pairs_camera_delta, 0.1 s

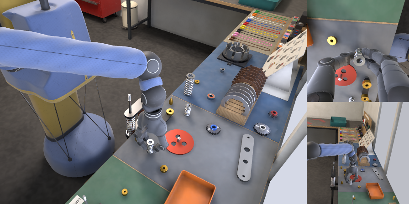R -9 173 892, -4 73 68, -82 -41 39, 17, tips 0 -20 176, 15 20 178, -15 19 178. Base. Camera 782, 3 -73 -68

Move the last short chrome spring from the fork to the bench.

position x=+0 y=+2 z=+2 grip=-14 thumb thumb_x=+0 thumb_y=+10 thumb_z=-4 index index_x=+0 index_y=-8 index_z=-3 middle middle_x=+0 middle_y=-8 middle_z=-3 | base forward=+0 left=+0 turn_left=+0.0
